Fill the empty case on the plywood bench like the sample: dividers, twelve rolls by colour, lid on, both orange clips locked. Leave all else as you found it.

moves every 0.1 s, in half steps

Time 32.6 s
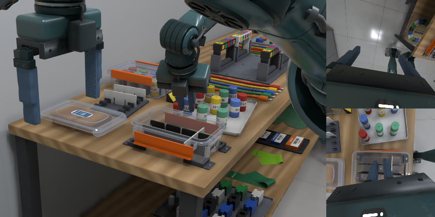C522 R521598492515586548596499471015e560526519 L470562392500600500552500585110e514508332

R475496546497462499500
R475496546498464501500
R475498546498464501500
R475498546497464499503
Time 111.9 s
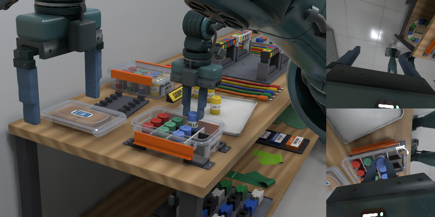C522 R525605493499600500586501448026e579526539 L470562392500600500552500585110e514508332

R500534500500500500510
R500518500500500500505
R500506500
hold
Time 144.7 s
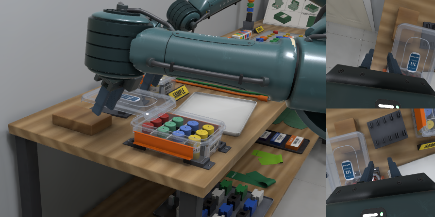C522 R500596522465590527552494585039e582520539 L475597481460590518552506585039e488539396

R591500450 L598500462e498490483
R593502449 L599502464e499492489
R590506451 L597506465
R574512460 L580510472
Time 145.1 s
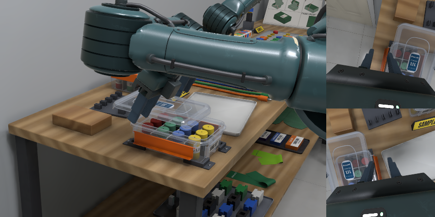C522 R520597513465590528552494585039e591517543 L495598472460590518552506585039e487537393

R553514469e515496506 L558514482
R527510478 L535512492
hold
L506500503
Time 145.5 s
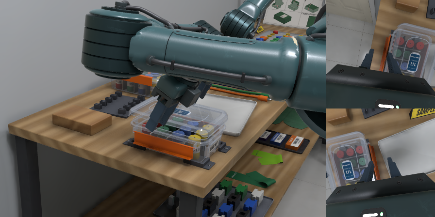C522 R527599510465590527552494585039e593517543 L503600468460590518552506585038e487538394

R498500492496498500500
hold
R498500492
R497506490 L504506503
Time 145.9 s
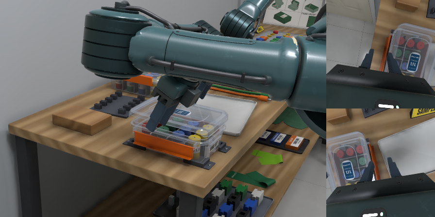C522 R527599510466590527552495585039e593517544 L503600468461590518552506585039e487538394

R496514489498496501500 L504512500
R494516489 L503514501
R493512492 L502512504502500499500
R496508493 L503510505
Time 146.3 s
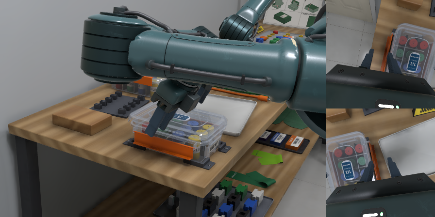C522 R526602509465590527551494586039e591518543 L502603467461590518552506585039e487540393

R499506494 L506506506
R501504490 L509504504
R505502488 L512502500
R503500489 L512502500
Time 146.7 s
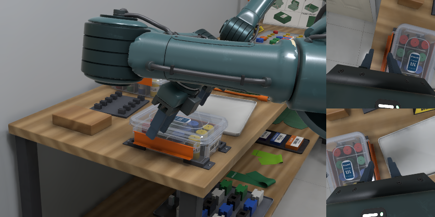C522 R527603509466590527551494586039e591519544 L503604467460590517552506585039e487541394

R500502491 L508502502
R498504492 L505504504
R496506493 L503506505
hold
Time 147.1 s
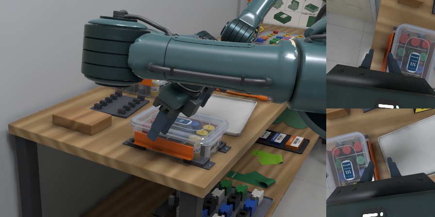C522 R527604508465590527551494586039e590520544 L503605467460590518552506585038e487541394

hold
hold
hold
R504496503492498502503 L499498494504502495503
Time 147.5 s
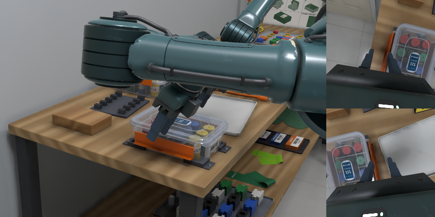C522 R527605509465590526551495586040e590520544 L503605467461590518552505585039e487541393

R511492512487498505510 L492494486510502492510
R512488514480498509500 L491490484517502486500
R508490510472498511506 L496490489525504479507
R505490504466496514500 L498492492528504476500e498514417
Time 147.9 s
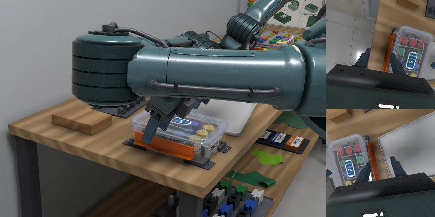C522 R529603511460591513550510586055e603522549 L502604464470591530553490584056e486543381

R504492503466496516506 L500492496528504476506e503514421
R504494498466498516500 L504494498528504476500e507518430
R502498492465498515506 L507498501530502475505
R500498488465498515500 L511498503530502477500
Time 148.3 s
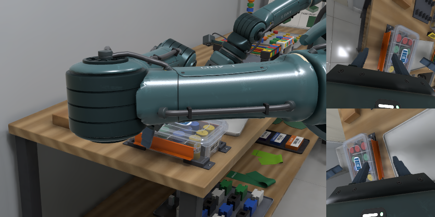C522 R530601510449585485544541580067e618529554 L503602464490585552550459576067e487547365

R500500488466498514506 L512500505529504477506
R502500487466496514500 L511500503528504476500
R502500487465496515506 L511500503528504476506
R501498490465498515500 L511500503528504476500
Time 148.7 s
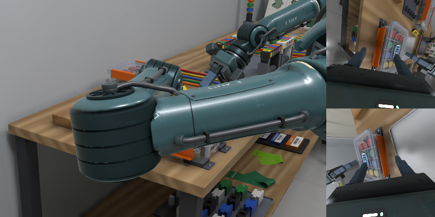C522 R530601507441572463537565567079e628536555 L506602465506572569543436564079e491553354

R501498490466498514505 L511498503528504476506
R503498489466498514500 L511498503528504476500e515514469
R502498492466498514506 L513496502528504476505e513512474
R502498492469496515500 L510496501527502478500e514516479
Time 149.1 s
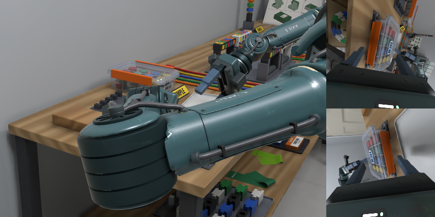C522 R531601505436554446529583548090e634545554 L508602465519554582531417547090e494556347

R501496490473496513500e521554493 L508498502525502479500
R502496492476498511500e522558490 L507498501521502484500
R503498494481498508500 L504498500514502488500
R502500499491500505500 L503498501508502493500
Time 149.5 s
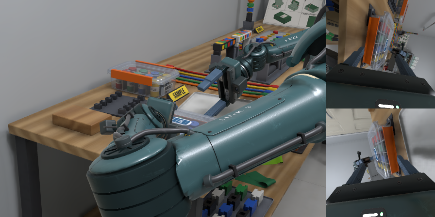C522 R531600504433540437522591535090e639556553 L509601466526540588521409536090e497562343

R500500500 L503500501504500498503
hold
L500498500
hold
